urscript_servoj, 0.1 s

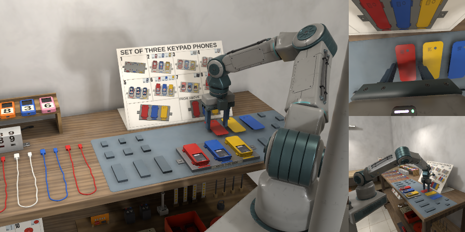R joints -105 -62 -120 93 -60 63 31, 502 -344 22, -1 -1 -100, -48 -88 1, 59. Torso joints 531. Base. Camera -242 778 716, 58 -68 -44, -76 -65 2
servoj([-1.8396, -1.0813, -2.0976, 1.6155, -1.0489, 1.0935, 0.5458])
rq_move(117)
set_torso([0.531])
set_base([0.000, 0.000, 0.0000])

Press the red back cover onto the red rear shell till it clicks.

servoj([-1.8426, -1.0871, -2.1023, 1.6158, -1.0550, 1.0875, 0.5494])
set_base([0.000, 0.000, 0.0004])
